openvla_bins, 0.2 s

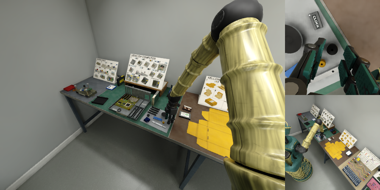R 222 201 870, 0 82 57, 20 56 -80, 37. Base. Head -10 35. Camera 727, 0 -82 -58

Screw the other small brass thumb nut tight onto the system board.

128 138 134 128 128 128 84 128 128 128 128 128
